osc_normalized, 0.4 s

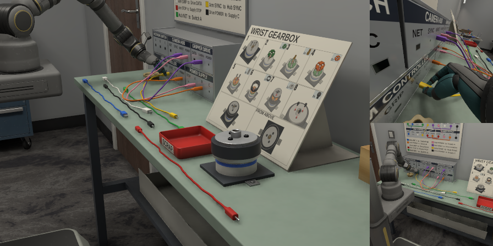R 595 127 839, 59 1 -81, 1 -100 0, 0, tips 15 30 104, 14 48 105, 5 38 52. Base. Camera -33 -1678 1224, 35 89 -30, 93 -38 -4

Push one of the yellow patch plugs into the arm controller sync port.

[0.079, 0.011, 0.004, 0.000, 0.000, 0.000, 1.00, 0.000, 0.000, 0.000, 0.000, 0.000, 0.000, 0.000, 0.000, 0.000, 0.000, 0.000, 0.000]
